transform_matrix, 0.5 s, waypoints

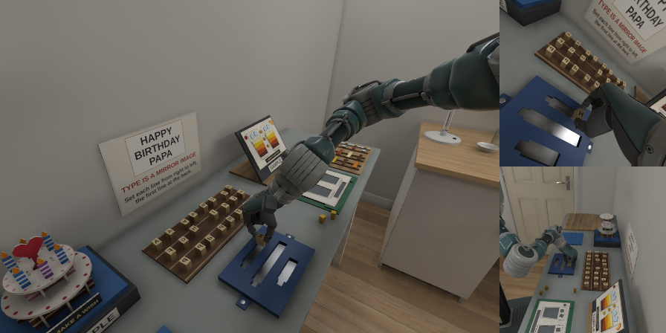R 433 -156 847, -13 4 -99, 94 -30 -14, 8, tips 16 31 124, 15 64 125, 6 45 63, -10 42 56, -22 42 51. Base. Camera 344 265 1284, 24 -84 -49, -96 -28 1
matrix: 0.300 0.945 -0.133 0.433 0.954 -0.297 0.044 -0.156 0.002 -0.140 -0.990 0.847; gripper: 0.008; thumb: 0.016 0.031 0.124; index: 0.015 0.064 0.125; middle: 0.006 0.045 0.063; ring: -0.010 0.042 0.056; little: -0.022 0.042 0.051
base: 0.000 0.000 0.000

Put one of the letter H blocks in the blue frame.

matrix: 0.300 0.945 -0.133 0.433 0.954 -0.296 0.044 -0.156 0.002 -0.140 -0.990 0.844; gripper: 0.000; thumb: 0.015 0.039 0.121; index: 0.016 0.054 0.122; ring: -0.011 0.043 0.056; little: -0.021 0.041 0.052
